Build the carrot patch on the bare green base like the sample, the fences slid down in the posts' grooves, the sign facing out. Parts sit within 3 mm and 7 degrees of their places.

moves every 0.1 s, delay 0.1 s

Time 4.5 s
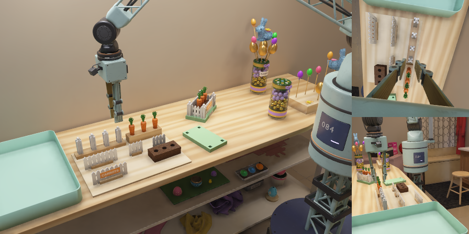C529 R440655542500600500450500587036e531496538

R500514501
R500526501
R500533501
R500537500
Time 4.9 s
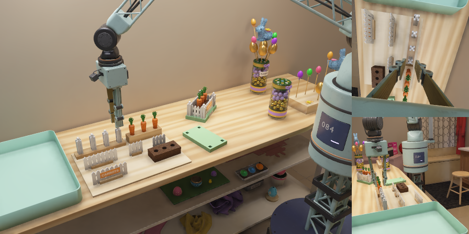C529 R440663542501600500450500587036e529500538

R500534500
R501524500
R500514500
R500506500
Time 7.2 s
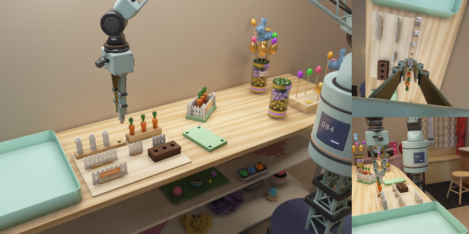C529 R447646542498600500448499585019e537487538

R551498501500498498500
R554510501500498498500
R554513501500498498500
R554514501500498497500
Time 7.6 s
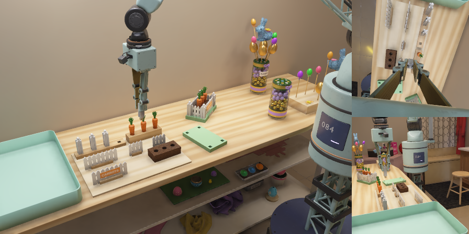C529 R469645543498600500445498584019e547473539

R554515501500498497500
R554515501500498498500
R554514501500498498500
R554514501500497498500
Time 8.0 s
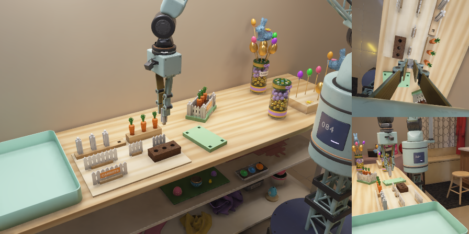C529 R488651543498600500443498582019e553466539

R553514502
R553514502500498498500
R553514502500498498500
R554514501500498498500
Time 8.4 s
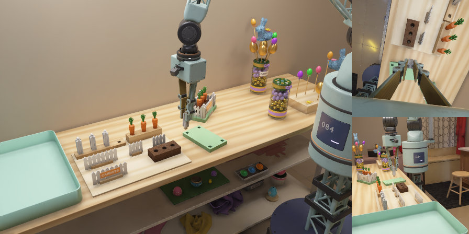C529 R514657544498600500440498580019e557462541

R553513501500498498500
R553514501500498498500
R552516501500498498500
R546519500500498498500
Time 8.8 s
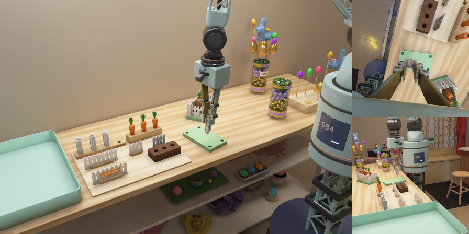C529 R536663545498600500438498578019e557462543

R538520501
R522519501
R508515501
R501509500
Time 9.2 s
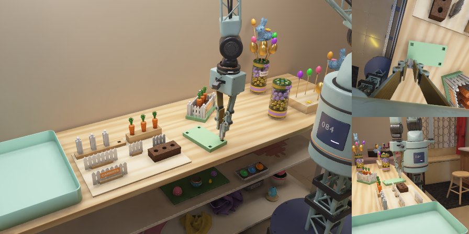C529 R550671545499600500436499577019e552468545

hold
hold
R499500500
R499502499
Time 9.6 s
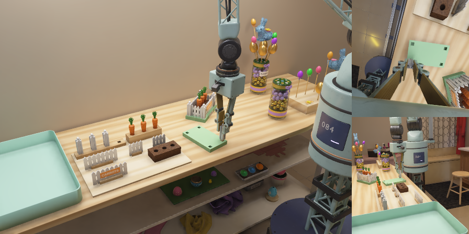C529 R550673545500600500437500577019e550470545

R499503499
R500504499
R500506500
R500508500
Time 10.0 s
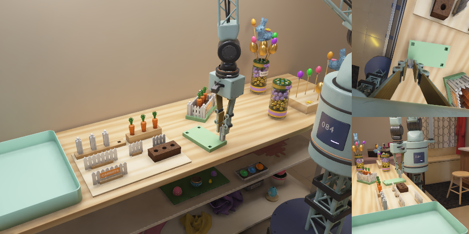C529 R549674545500600500437500577019e549471544

R500508500
R500510501
hold
R500508500
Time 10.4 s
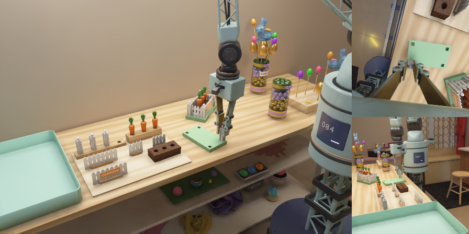C529 R549676545499600500437499577020e547473545

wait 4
R500503500
hold
R501502499
R500502499
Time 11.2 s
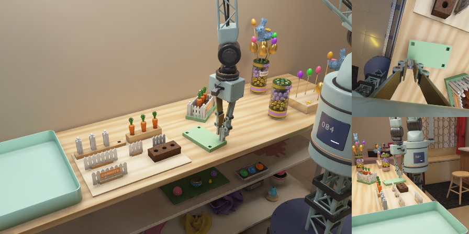C529 R549676545500600500437499577019e547474545

R499503499
R498503500
R499502501
R499502502
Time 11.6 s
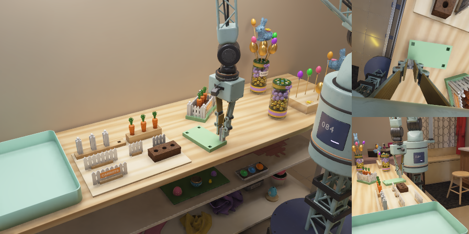C529 R549676545500600500437500577019e547474545

hold
R500503501
R501503501
hold
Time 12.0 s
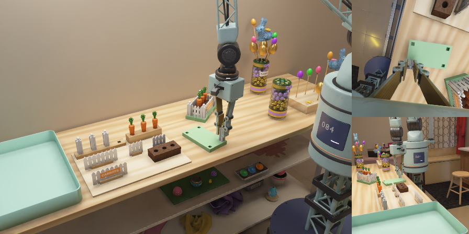C529 R549676545500600500436500577019e547474545

R502502501
R502502499
hold
R502503498
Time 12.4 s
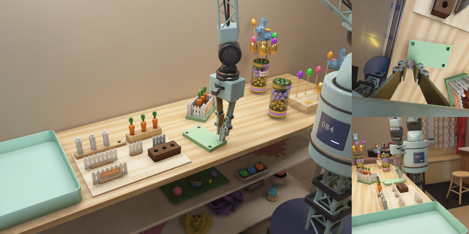C529 R550677545499600500436499577019e547474545

R501503497
R500502497
R498502498
R498503499
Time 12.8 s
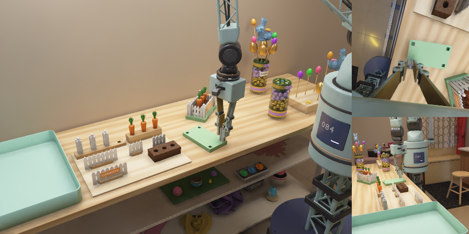C529 R550677545499600501437499577019e547474544

R498503499
R497502500
R496502501
R497502502
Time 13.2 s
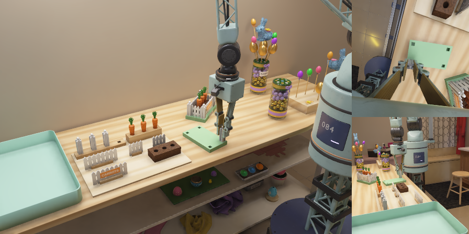C529 R549677544500600501437500577019e547474544

R498502502
R499503503
hold
R501502503
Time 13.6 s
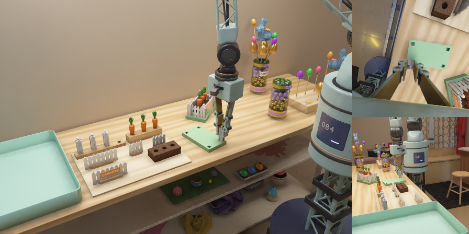C529 R549677545500600500437500577019e547474545

hold
R502502502
R502502501
R503503500
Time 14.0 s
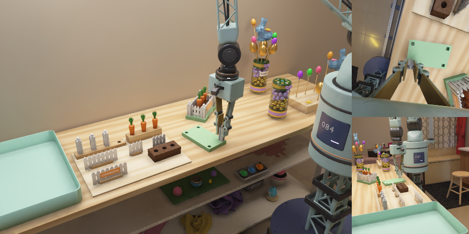C529 R549677546499600500436499577019e547474546

R503503500
R504502499
hold
R503502498
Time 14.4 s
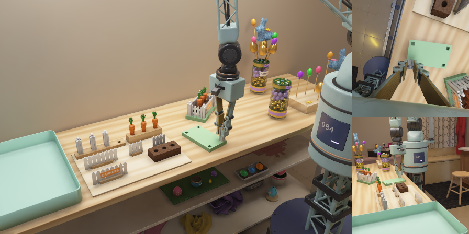C529 R549677546499600500437499577019e547474546

R503503498
R502503498
R501502498
R501502497
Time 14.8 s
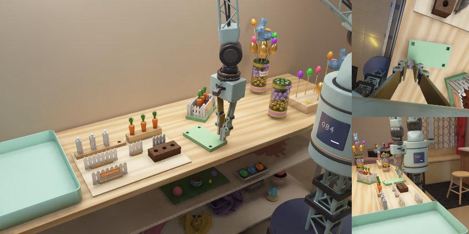C529 R550677545499600501437499577019e546474545

R500502497
hold
R499503498
R498503499
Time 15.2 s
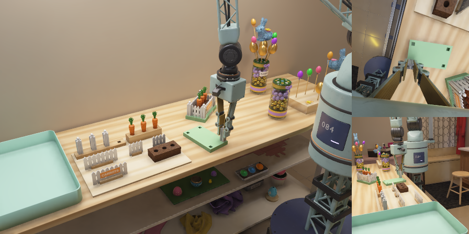C529 R550677544500600501437499577019e546474544

R498502499
R497502498
R497502499
R497502500
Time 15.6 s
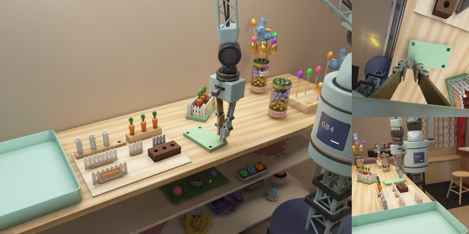C529 R550677544500600501437500577019e546474544

R497503500
R497502500
R496502501
R497502502
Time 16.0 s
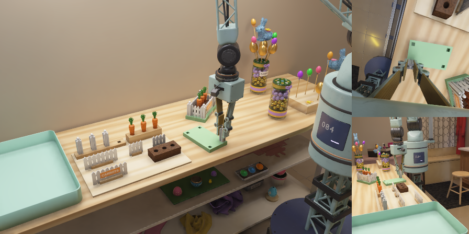C529 R549677544500600500437500577019e546474544

R497503502
R498502502
hold
R499502502
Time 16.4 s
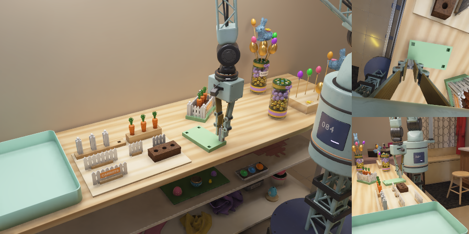C529 R549677545500600500436500577019e546474545

R500503502
hold
R500502502
R500502500
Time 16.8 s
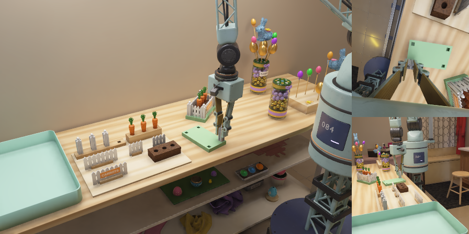C529 R548677545500600500437500577019e546474545

hold
hold
hold
R501503500
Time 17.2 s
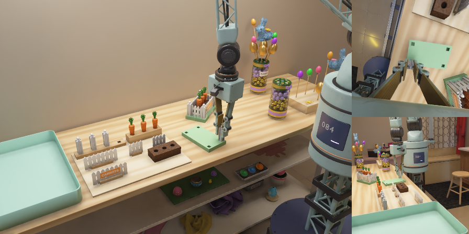C529 R549677545499600501437499577019e546474545

R501503501
R502502502
R503502502
R503502502
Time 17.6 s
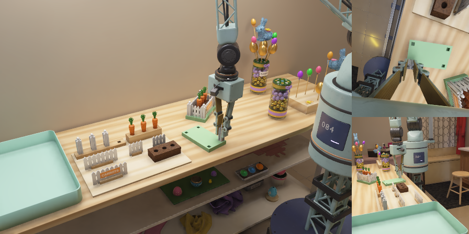C529 R549677545499600500436500577019e546474545

R503503502
R503503501
R503502500
hold
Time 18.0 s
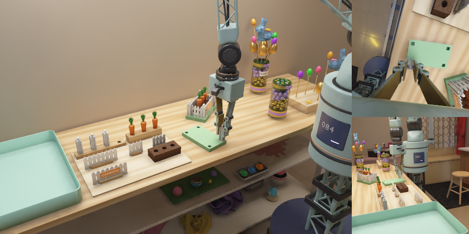C529 R549677546499600500436499577019e546474546

R502502499
R503503498
hold
R502502498
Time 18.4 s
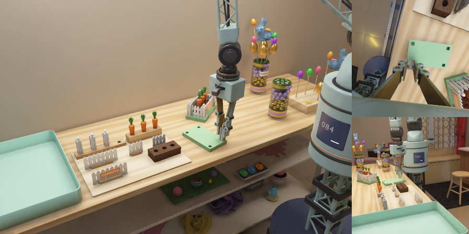C529 R550677546499600501437499577019e546474545

R501502500
R500502501
R500503501500499499500
hold
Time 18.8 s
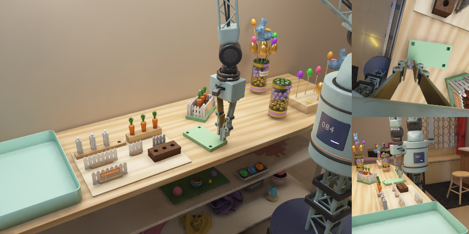C529 R550677545499600500437499577019e546474546

hold
R500502499
hold
R500502498
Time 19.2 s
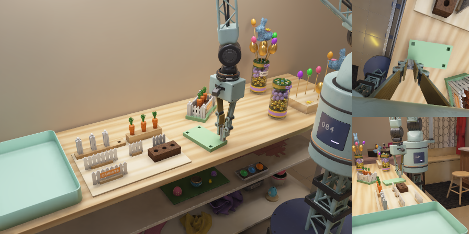C529 R550677545500600501436500577019e546474545

R500503498
R500502499
R500502500
R500502501
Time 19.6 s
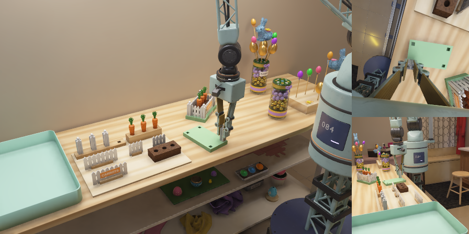C529 R550677545500600501436499577019e546475545

hold
hold
R500503499
R499503498
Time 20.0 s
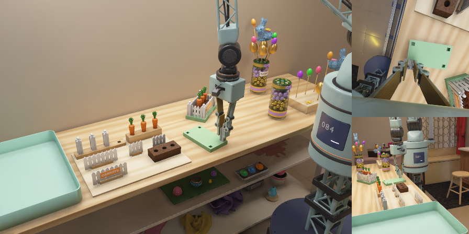C529 R550677545500600500436500577019e546475545

hold
R500502500
R500502501
hold
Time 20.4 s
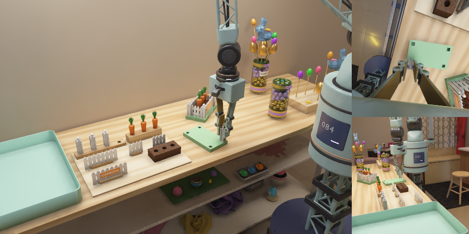C529 R550677545500600501436499577019e546475544

hold
R500502500500500500500
R500503499
R498502498
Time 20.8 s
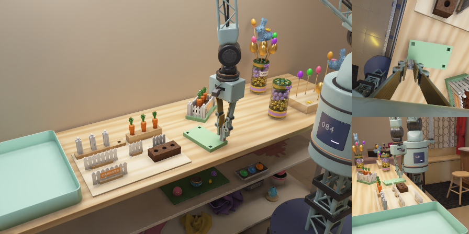C529 R550677545500600500436500577019e546475545

R497502497
hold
R497503499
R497502500
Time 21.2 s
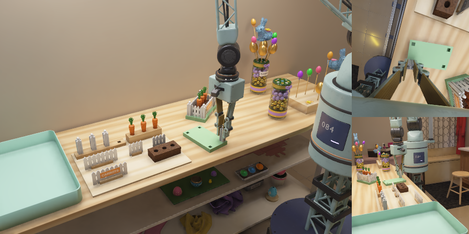C529 R550677544501600501436500577019e546475544

R497502501
R497502502
R499502503
R500502503
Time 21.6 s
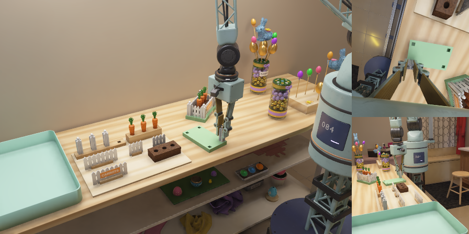C529 R549677544500600500436500577019e546475545

R501502502
R500503499
hold
hold
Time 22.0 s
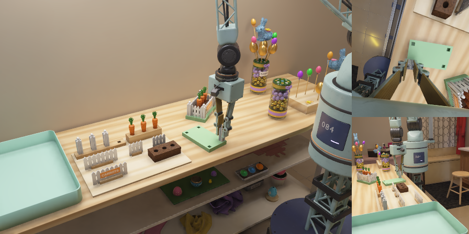C529 R549677545500600500436500577019e546475545

hold
R500502500
R501502500
R502502500500501500500
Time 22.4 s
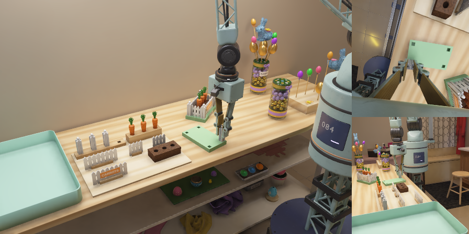C529 R549677545500600500436500577019e546475545

hold
R502503500500499500500
R502503500500496499500
R503502500500497499500
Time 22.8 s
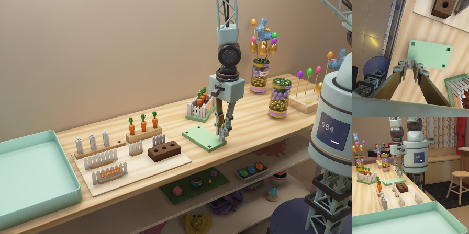C529 R549677545499600500436499577019e546475545

R503502500500501499500
R501502500500504500500
R501503499
R500502499500499499500
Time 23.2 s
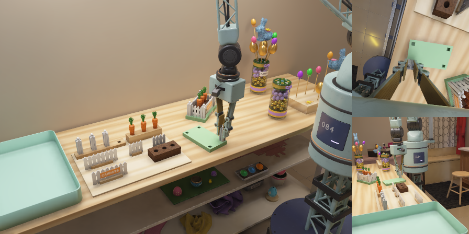C529 R550677545499600500436499577019e546475545

R499502500500497499500
R499502500500497500500
R499503499500500501500
R499502499500503501500
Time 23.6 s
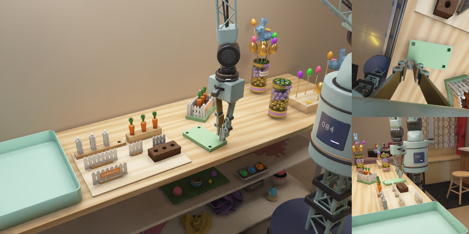C529 R550677545500600501434500575019e546475545

R498502500
R498502501
R498502501500498500500
R498503501500496500500
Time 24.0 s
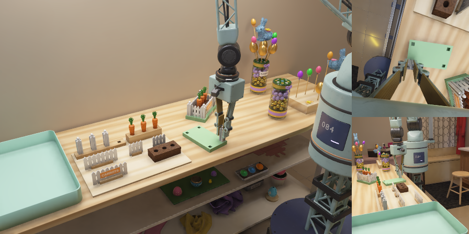C529 R550677545500600500436500577019e546475545

R499502501500498500500
R499502501500502501500
R500502501500504501500
hold
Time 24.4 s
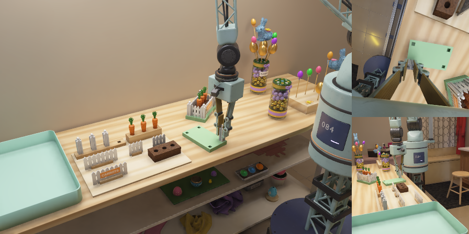C529 R549677545500600500435500576019e546475545

R501503500500498499500
R501503500500496499500
R501502500
R502502499500502500500
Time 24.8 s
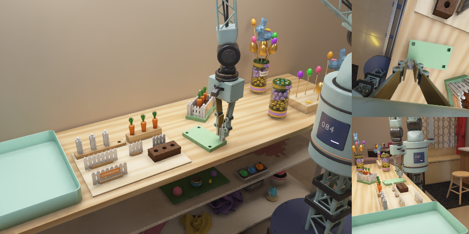C529 R549677545500600500434500576019e546475545

R501502499501504500500
R501502498
R500502498500499500500
R499503499499496500500
